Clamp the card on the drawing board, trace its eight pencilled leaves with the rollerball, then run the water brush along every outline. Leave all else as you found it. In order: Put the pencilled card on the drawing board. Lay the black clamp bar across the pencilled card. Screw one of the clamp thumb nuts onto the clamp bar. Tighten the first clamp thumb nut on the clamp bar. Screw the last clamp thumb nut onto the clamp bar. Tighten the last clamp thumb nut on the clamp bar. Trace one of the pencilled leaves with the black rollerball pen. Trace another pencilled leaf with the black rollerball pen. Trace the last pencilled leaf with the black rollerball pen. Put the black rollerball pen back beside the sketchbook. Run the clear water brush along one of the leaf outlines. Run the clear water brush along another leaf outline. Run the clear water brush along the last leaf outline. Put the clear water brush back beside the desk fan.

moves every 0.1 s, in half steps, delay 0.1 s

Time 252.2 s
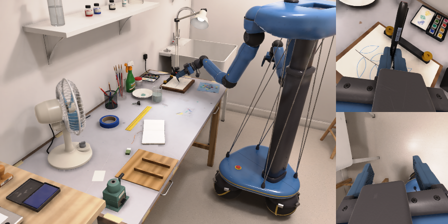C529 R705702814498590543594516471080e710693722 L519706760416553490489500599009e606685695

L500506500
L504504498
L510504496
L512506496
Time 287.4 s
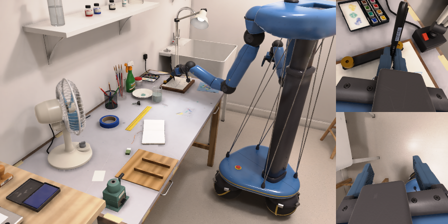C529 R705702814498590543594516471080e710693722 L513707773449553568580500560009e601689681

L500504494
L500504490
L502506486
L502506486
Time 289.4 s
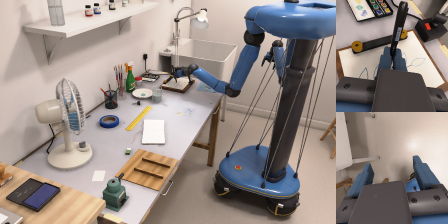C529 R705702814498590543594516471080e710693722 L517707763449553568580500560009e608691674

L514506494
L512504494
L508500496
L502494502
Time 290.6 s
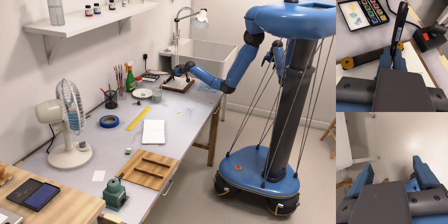C529 R705702814498590543594516471080e710693722 L512707773449554568580500560009e601689681

L506504498
L508506496
L510506494
L512506492
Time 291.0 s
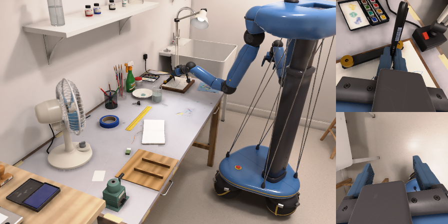C529 R705702814498590543594516471080e710693722 L513707772449553568580500560009e602689680

L514506492
L514506492
L512506492
L512506492
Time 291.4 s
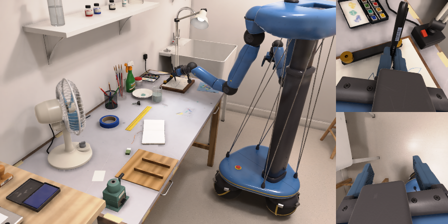C529 R705702814498590543594516471080e710693722 L515707771449552568580500560009e604690679

L512506490
L512506490
L510506488
L510506488
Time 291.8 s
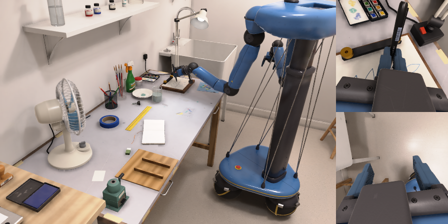C529 R705702814498590543594516471080e710693722 L517707770449553568580500560009e606690677

L508506486
L508506486
L506506486
L504506486
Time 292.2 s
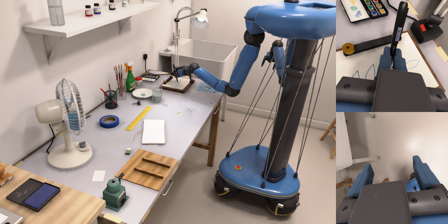C529 R705702814498590543594516471080e710693722 L519707767449553568580500560009e608691675

L504506484
L502506484
L500506484
L500506484
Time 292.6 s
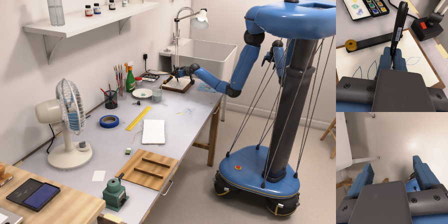C529 R705702814498590543594516471080e710693722 L520707765449552568580499560009e609691674

L500506484
L500504486
L500500490
L498494498
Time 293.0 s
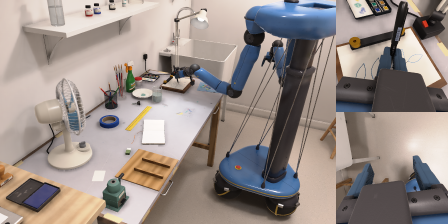C529 R705702814498590543594516471080e710693722 L520707762449553568580499560009e610692673

L495492518
L493492540
L490496558
L486498568
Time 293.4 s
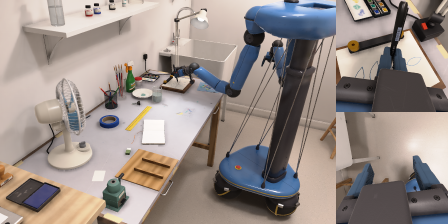C529 R705702814498590543594516471080e710693722 L519706766449554568580500560009e607691675

L488500564
L491500548
L497500524
hold
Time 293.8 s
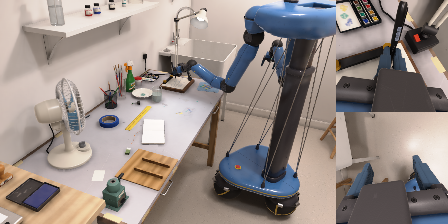C529 R705702814498590543594516471080e710693722 L516706780449554568580500560009e601688684

hold
hold
L498502500
L498506500
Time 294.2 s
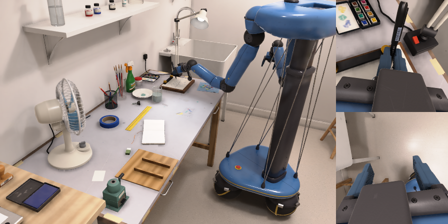C529 R705702814498590543594516471080e710693722 L516706780449553568580500560009e601688684

L500506500
L500506498
L500504494
L500506488
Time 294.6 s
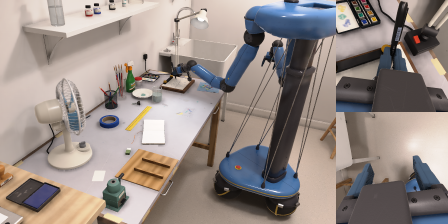C529 R705702814498590543594516471080e710693722 L516707780449553568580500560009e601688684

L502506486
L502506486
L502506486
L502506486
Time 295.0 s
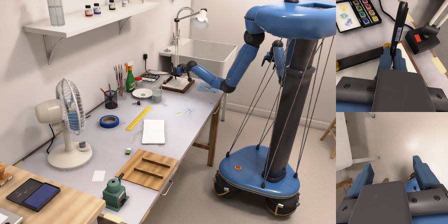C529 R705702814498590543594516471080e710693722 L516707778449553568580500560009e602688683

L502506484
L502506484
L504506484
L506506484
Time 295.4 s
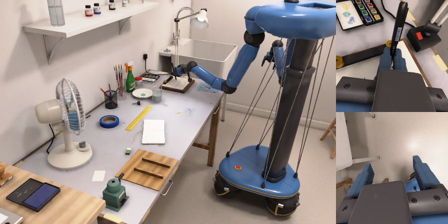C529 R705702814498590543594516471080e710693722 L516707776449553568580500560009e603689681

L506506486
L508506486
L510506488
L512506488
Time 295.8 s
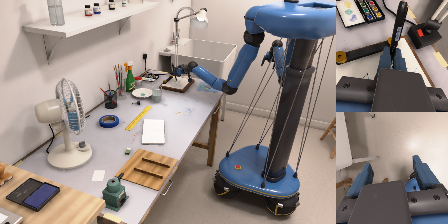C529 R705702814498590543594516471080e710693722 L517707773449553568580500560009e604690679

L512506490
L512506492
L514506494
L514506494
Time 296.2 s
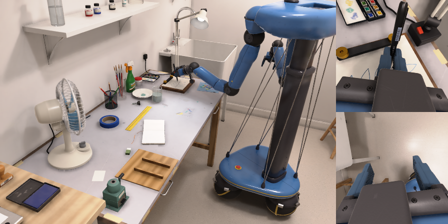C529 R705702814498590543594516471080e710693722 L519707771449553568580500560009e606690677

L514506494
L514504494
L510500496
L502494502
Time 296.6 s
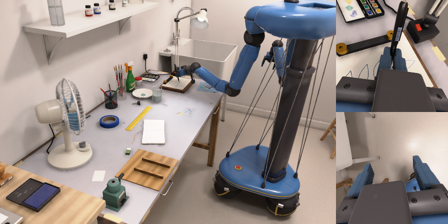C529 R705702814498590543594516471080e710693722 L522707770449553568580500560009e608691676

L489492520
L477492539
L471496547
L473500543
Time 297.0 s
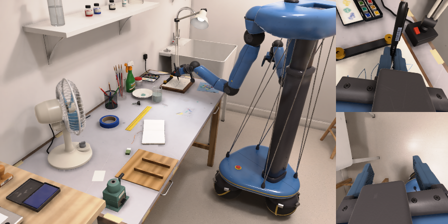C529 R705702814498590543594516471080e710693722 L520706774449554568580500560009e605690680

L485504526
L494506508
L500506498
L502504498
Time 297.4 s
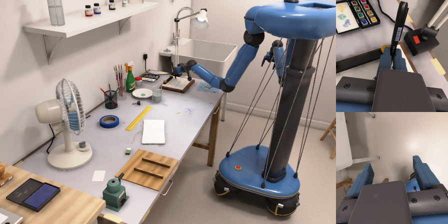C529 R705702814498590543594516471080e710693722 L516707781449554568580500560009e601688684

L506504496
L510506494
L512506494
L512506494
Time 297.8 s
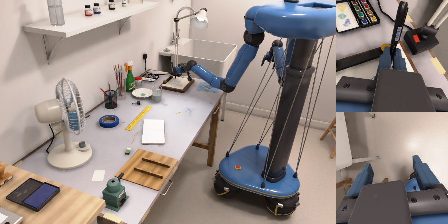C529 R705702814498590543594516471080e710693722 L516707780449553568580500560009e602688684

L512506492
L512506492
L512506490
L512506490
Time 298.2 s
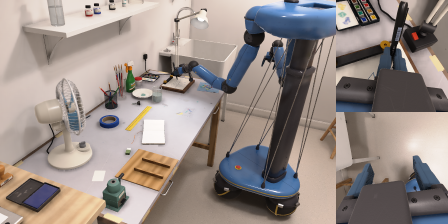C529 R705702814498590543594516471080e710693722 L518707779449553568580500560009e603689682

L512506488
L512506488
L510506486
L508506486
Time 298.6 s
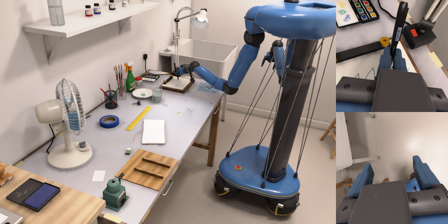C529 R705702814498590543594516471080e710693722 L521707777449553568580500560009e605690680

L506506486
L504506484
L502506484
L502506484
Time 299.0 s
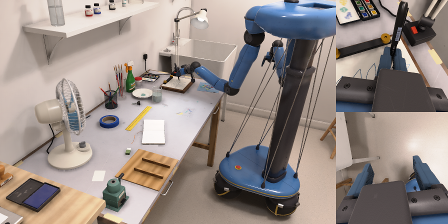C529 R705702814498590543594516471080e710693722 L522707774449553568580500560009e607690678

L502506484
L500506484
L498506484
L498504486
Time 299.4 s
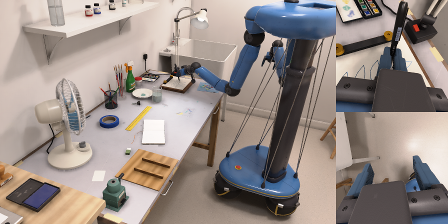C529 R705702814498590543594516471080e710693722 L522707772449553568580499560009e608691677

L498500490
L500494496498502500500
L504492506500508500500
L508492514500516500500
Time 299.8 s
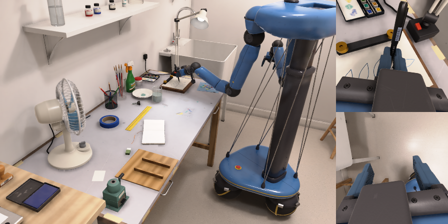C529 R705702814498590543594516471080e710693722 L522707770450553568580500559009e608691676

L511494518500520500500
L511494520500522500500
L513496522500526500500
L515496524500528500500
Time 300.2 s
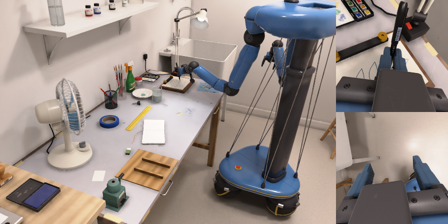C529 R705702814498590543594516471080e710693722 L524705773460554574588500548009e606690677

L517498528500530500500
L517500528500532500500
L517498526500532500500
L517500526500532500500
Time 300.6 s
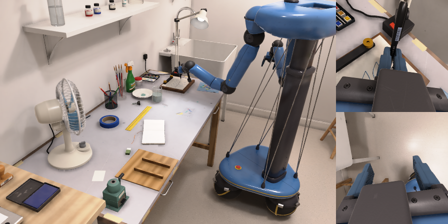C529 R705702814498590543594516471080e710693722 L527705779478553582596500526009e600688681

L517500526500530500500
L515500524500528500500
L515502520500526500500
L513504518500524500500
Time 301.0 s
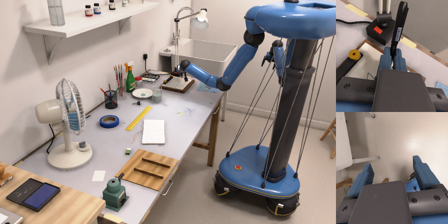C529 R705702814498590543594516471080e710693722 L531705785497553584600500503009e594685685

L512504516500522500500
L510502512500518498500
L506500506
L500500502500502500500
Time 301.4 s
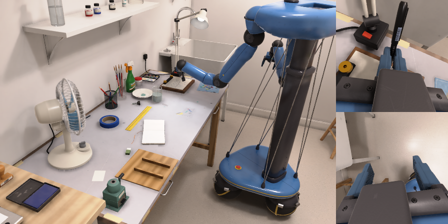C529 R705702814498590543594516471080e710693722 L533706789511553584599500487009e589682689

L500500500
hold
hold
L500502500
L498506500
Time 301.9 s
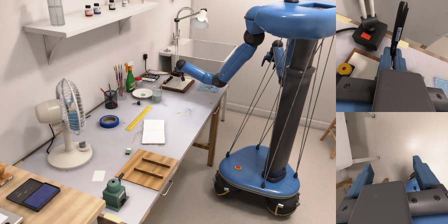C529 R705702814498590543594516471080e710693722 L534706789512553584599500486009e588682690

L498508500
L500506500
L496506496
L492506494
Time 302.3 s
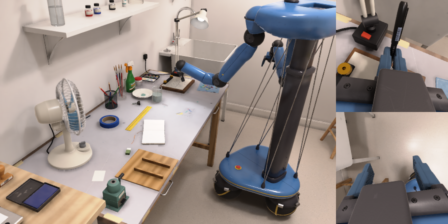C529 R705702814498590543594516471080e710693722 L533707789512553584599500486009e588681690

L490506490
L488506490
L488506488
L488506488
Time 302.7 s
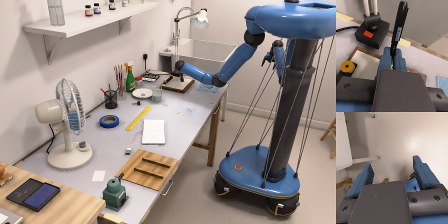C529 R705702814498590543594517471080e710693722 L532707788512553584599499486009e587681689

L490506488
L490506488
L490506486
L490506484
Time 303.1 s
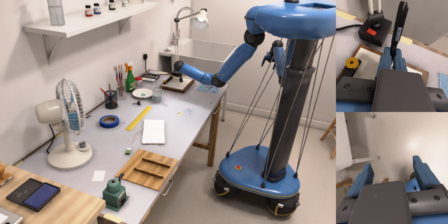C529 R705702814498590543594516471080e710693722 L530707786512552584599500486009e587681689

L492506484
L494506486
L496506484
L498506484
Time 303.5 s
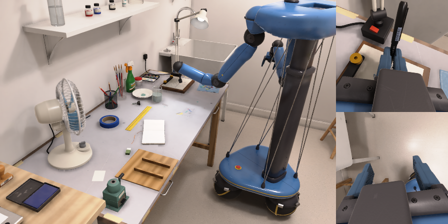C529 R705702814498590543594516471080e710693722 L528707783512552584599500486009e586681688

L500506484
L502506484
L504506484
L504506484
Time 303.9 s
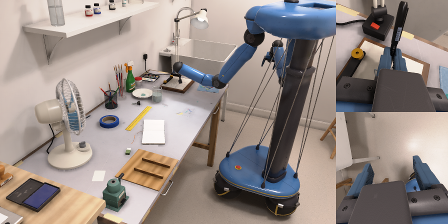C529 R705702814498590543594516471080e710693722 L528707780512552584599500486009e587682686

L504506486
L504506486
L504500490
L504496498
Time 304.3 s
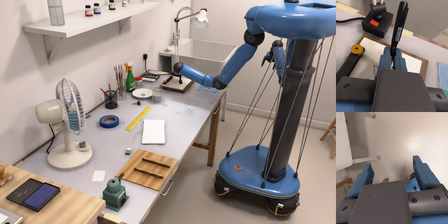C529 R705702814498590543594516471080e710693722 L529707778512553584599500486009e588683685

L509492522
L515492544
L520498551
L520500549
